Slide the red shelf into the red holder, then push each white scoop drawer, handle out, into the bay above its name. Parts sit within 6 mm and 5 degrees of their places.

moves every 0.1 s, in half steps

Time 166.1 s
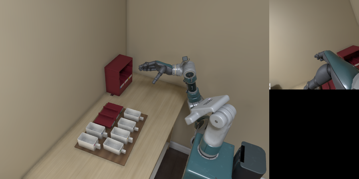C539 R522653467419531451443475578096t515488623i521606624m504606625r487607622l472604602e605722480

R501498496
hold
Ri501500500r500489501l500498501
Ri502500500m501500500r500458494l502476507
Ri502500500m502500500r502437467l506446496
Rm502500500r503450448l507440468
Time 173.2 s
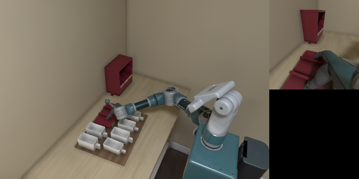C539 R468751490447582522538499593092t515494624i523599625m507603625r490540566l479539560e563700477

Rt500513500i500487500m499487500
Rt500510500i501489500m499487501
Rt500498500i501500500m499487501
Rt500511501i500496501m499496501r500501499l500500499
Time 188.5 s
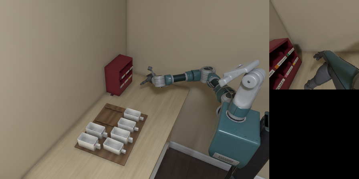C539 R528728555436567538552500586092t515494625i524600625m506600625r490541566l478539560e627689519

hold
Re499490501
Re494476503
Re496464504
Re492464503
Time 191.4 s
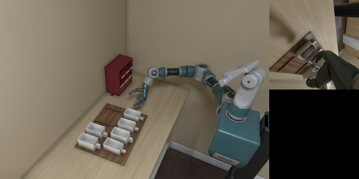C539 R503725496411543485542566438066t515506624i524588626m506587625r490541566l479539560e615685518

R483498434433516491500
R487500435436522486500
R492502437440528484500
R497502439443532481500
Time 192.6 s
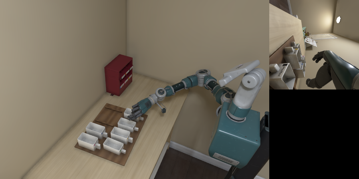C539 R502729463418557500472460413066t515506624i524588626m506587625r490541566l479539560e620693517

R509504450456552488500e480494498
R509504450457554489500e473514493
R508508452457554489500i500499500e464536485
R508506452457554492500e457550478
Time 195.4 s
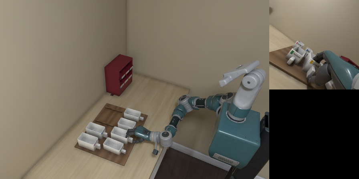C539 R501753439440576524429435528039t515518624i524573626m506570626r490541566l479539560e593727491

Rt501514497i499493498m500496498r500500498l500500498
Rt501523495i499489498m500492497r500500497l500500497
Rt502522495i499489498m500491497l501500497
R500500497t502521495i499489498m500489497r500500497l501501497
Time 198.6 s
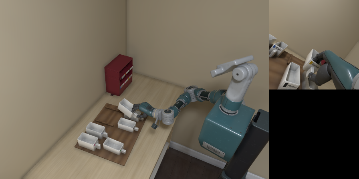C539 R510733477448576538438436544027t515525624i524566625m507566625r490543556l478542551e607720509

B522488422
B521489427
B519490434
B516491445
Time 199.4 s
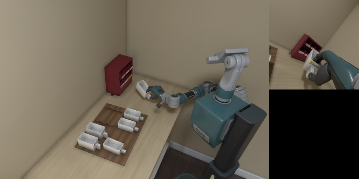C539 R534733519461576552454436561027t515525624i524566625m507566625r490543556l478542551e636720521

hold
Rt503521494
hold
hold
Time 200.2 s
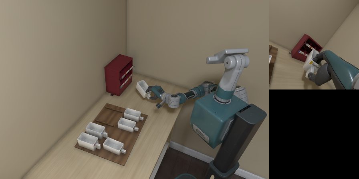C539 R533733519461577551452436560027t516524624i524566625m507566625r490543556l478542551e637720521

R514492578491480492500
R517492600488474489500
R521490614488470486500e588416529
R521490617488468486500e575410525
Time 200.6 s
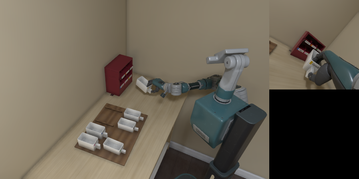C539 R537733538460583538438445556027t517524624i524566625m507566625r490543556l478542551e653707527

R519488618487468485500
R515490617488470486500
R498488609491474489500
R478492595494480492500t500522494m499490496
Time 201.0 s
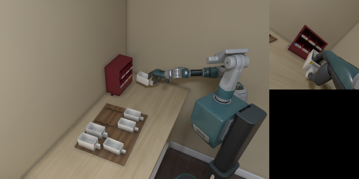C539 R540732562462590523423456546027t517524624i524566625m507566625r490543556l478542551e659691531

R463490567497488494500
R463494539
R476496513
hold
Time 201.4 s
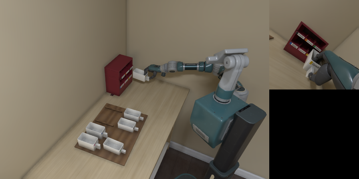C539 R533730572463591519419459542026t515525624i524566625m506566625r490543556l478542551e651684533

R500498497
hold
hold
hold
hold
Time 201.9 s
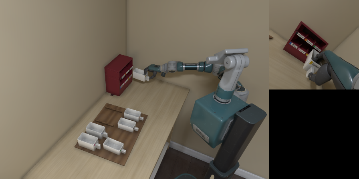C539 R533730572463591519419459542026t515525624i524566625m506566625r490543556l478542551e651684533

R499500496
hold
hold
R500498494
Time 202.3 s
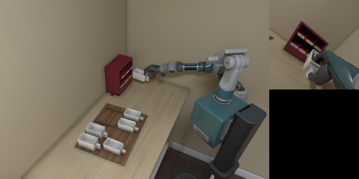C539 R533731572463591519419459542026t515525624i524566625m506566625r490543556l478542551e650684533

hold
hold
R492496500496496496500e479470505
R485494505491494492500
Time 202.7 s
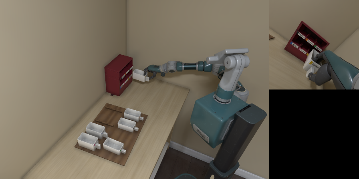C539 R533731572465592517418461542026t515525624i524566625m506566625r490543556l478542551e650683533

R480490509491496492500
R480492506493496493500
R482492507496498496500
R480492506
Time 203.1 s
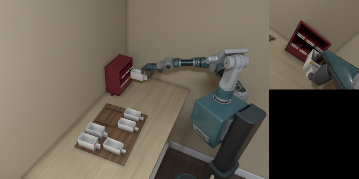C539 R529730574468594512416467542026t515525624i524566625m506566625r490543556l478542551e643676534

R483494503
R483492503e480494500
R482494505501500501500
R480496506503500503500
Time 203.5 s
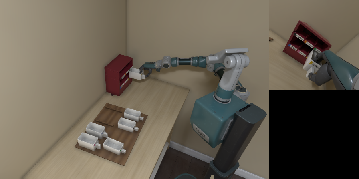C539 R525729576468594512416466542026t515525624i524566625m506566625r490543556l478542551e638675534

R475502509501500504500
R468502513501500504500
R459504516501500504500
R456504516504500504500
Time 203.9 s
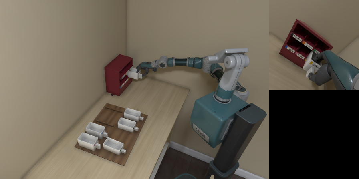C539 R518730579466593512416464541026t515525624i524566625m506566625r490543556l478542551e632678533

R458502515504500504500
R465502513
R479500507501502504500
hold
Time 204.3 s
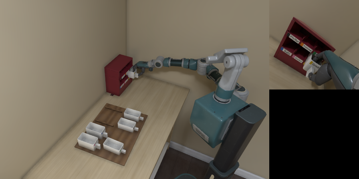C539 R512731582464592514417462541026t515525624i524566625m506566625r490543556l478542551e623681532

R501498496501500501500
hold
hold
hold
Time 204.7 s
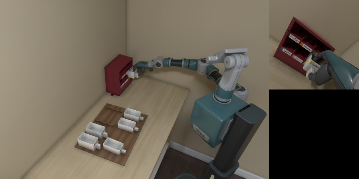C539 R512731583464592514417462541026t515525624i524566625m506566625r490543556l478542551e624681532

hold
R500496494
hold
hold
R500496494
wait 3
R501498496t500511498i500496499m499495499
Rt500501500i500499500m500499500
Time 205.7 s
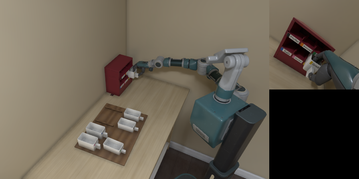C539 R512730582464592514417462541027t515524624i524566625m506566625r490543556l478542551e624681532

Rt500499500i500501500m500501500
R500498494t500499500i500502500m500502500
Rt500499500i500502500
Rt500498500i500503500m500503500
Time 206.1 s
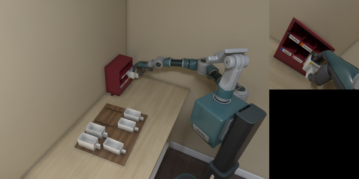C539 R512730582464592514417461541032t515522624i524569625m506568625r490543556l478542551e624681532

Rt500496500i500506500m500505500r500500503l500499503
Rt500497500r500499504
Rt500499500m500503500r500498507l501498506
hold
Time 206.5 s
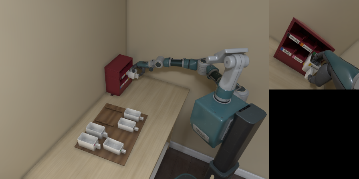C539 R512730582464592514417461541040t515519624i524574625m506573625r490541561l478540555e624681532

Rr500501503l500500503
Rr500500502l500500502
Rr500500502
hold
R501488493r500499501l500500501
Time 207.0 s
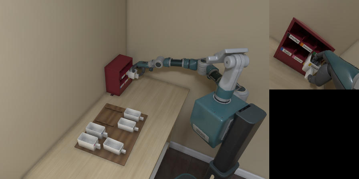C539 R512730582464592514417461541040t515519624i524575625m506574625r490541565l479539559e624681532

R504472490r500499501
R511462488501500501500e518472504
R517468486504502507500e527474507
R524484484507502513500
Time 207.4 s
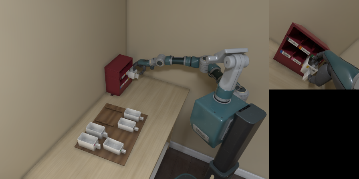C539 R514724581462591515418459541040t515519624i524575625m506574625r490540566l478539559e627676533

R525502477510500518500
R526510475513500524500
R529512473516502529500
R534510477518502531500
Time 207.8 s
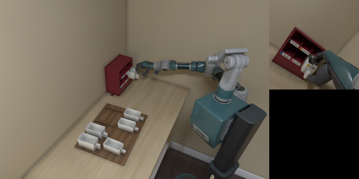C539 R519725577449583523426444537040t515519624i524575625m506574625r490540566l478539559e640689533

R534514482517502528500
R525520488515502522500
R513540493509502514500
R501554496504502507500
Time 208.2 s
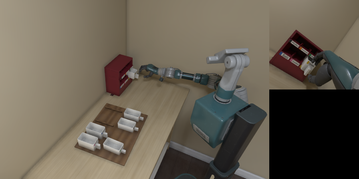C539 R524730575437571531436430532040t515519624i524575625m506574625r490540566l478539559e647711526

R492558500
R483548506
R472526512
R462508516
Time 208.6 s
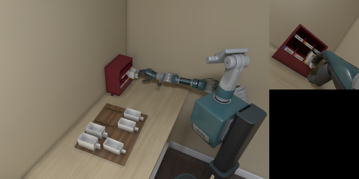C539 R521740577437571532437429532040t515519624i524575625m506573625r490540566l478539559e643718523

R458496518m501501500
R456494516
R461494515
R466494515m500501500
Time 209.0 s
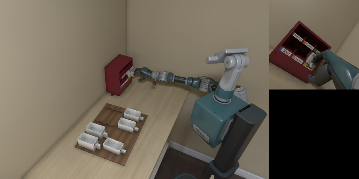C539 R512739581437571532437429532040t515519624i524575625m507574625r490540566l478539559e633714524

R480496509
hold
Rm500503501
Rm499504501
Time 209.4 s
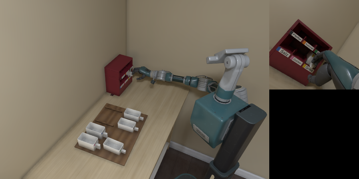C539 R510738583437571532437429532040t515519624i524575625m507572625r490540566l478539559e630713524

hold
R505496491t500494500i500506500m499511501
R515490487501500501500t500489500i500511500m500519501
R532482481t500488500i500511500m500520500
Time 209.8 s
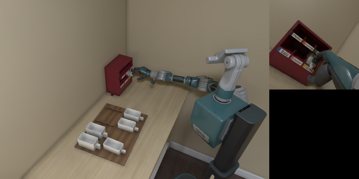C539 R511738582437570533438429532052t515514624i524580626m506582625r490540566l478539559e632714524

R548476474501500504500m500514499
R556472468m500501500
R557472466501500504500t500499500m500495500
R548474474503500503500m501494500
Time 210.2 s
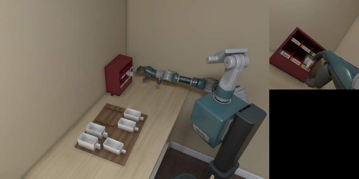C539 R522733576435568533439427531068t515506624i524587626m506591625r490540566l478539559e645717523

R535482478503500503500
R520490485m500498500
R508496491
hold
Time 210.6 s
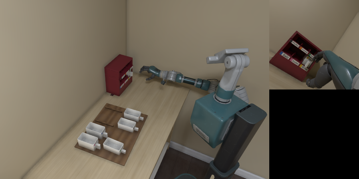C539 R527730574434567534440426530066t515506624i524587626m506588625r490540566l478539559e650719522

hold
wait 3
R499500499
hold
hold
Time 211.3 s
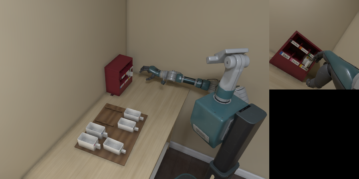C539 R527730574434567534440426531066t515506624i524587626m506587625r490540566l478539559e650718522

hold
B499501501
B495503509
B487507522
B477512538
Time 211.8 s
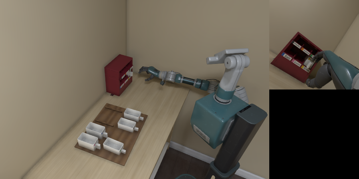C539 R523731570433567532440426529066t515506624i524587626m506587625r490540566l478539559e648718521

B468517552
R500496492500500500500 B460521563
B455523571
B452524576
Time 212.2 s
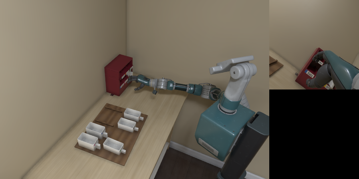C539 R500730535429567521436426519066t515506624i524587626m506587625r490540566l478539559e632718508

B452524579
B452524578
B455522573
B460520564
